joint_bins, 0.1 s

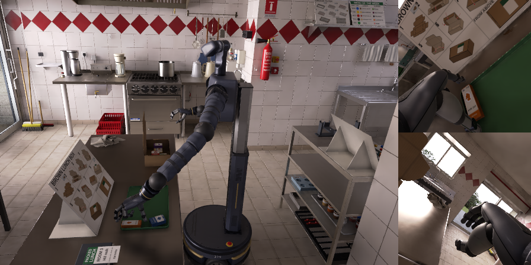R joints -52 32 14 132 -12 -3 43, 366 -303 1002, 66 11 -74, 73 12 67, 35, tips 15 22 124, 21 73 125, 4 72 125, -13 73 122, -28 75 109. L joints 34 76 -68 40 152 -31 -72, 431 758 918, 6 10 -99, -99 -9 -7, 96, tips 15 12 123, 23 -101 126, 7 -106 125, -10 -40 66, -21 -39 60. Torso joints 829. Base. Camera 127 1734 1740, 2 -92 -38, -100 -4 3

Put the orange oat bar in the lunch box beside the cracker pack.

128 128 128 128 128 127 128 95 128 128 128 128 128 128 128 128 128 128 128 128 128 128 128 127 124 132 121 125 124 127 255 128 128 128 128 128 128 128 128 128 128 128 128 128 128 128 128 128 128 128
